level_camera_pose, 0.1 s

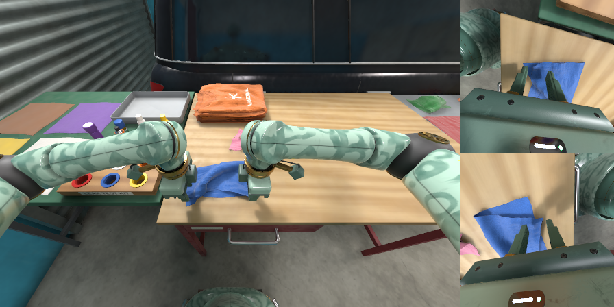R 66 412 216, 0 100 3, 0 3 -100, 36. L -129 412 215, 0 100 3, 0 -3 100, 36. Base. Head 0 49. Camera 1251, 0 75 66, 100 0 0
R516603304500600503500503400036 L468603304500600503500497600036 B500500500 E500500

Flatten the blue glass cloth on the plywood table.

R516607304 L468607304500600504500496600036 E500499
